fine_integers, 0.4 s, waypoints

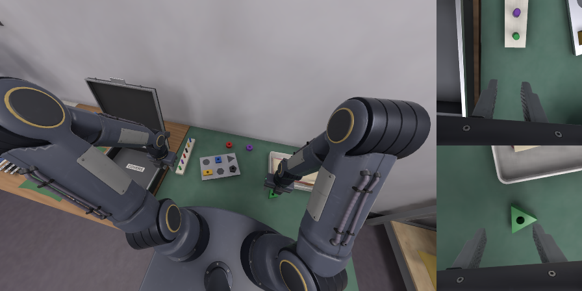R 336 -179 871, 1 0 -100, -6 -100 0, 61. L 298 325 947, 0 0 -100, -1 -100 0, 30. Base. Head 14 54. Camera 43 18 1576, 57 14 -81, 24 -97 0
33648,-17892,87088,31388,-908,115,6134,29828,32480,94739,31400,-166,-56,3045,0,0,0,2425,9480

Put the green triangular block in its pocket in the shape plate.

33490,-20520,85254,31309,-1556,-18,6134,29844,32476,94738,31407,-166,-58,3045,-6,-4,0,2437,9462
